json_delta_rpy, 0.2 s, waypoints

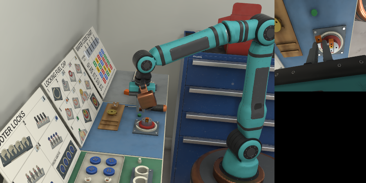R 613 43 878, 0 -1 -100, -99 16 0, 13. Camera 905 1481 1627, -17 -90 -41, -99 16 5

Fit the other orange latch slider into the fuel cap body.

{"arm": {"position": {"x": -9.7, "y": 46.9, "z": -9.3}, "rotation": {"roll": 0.4, "pitch": 0.2, "yaw": -3.7}, "grip": 0.00}}
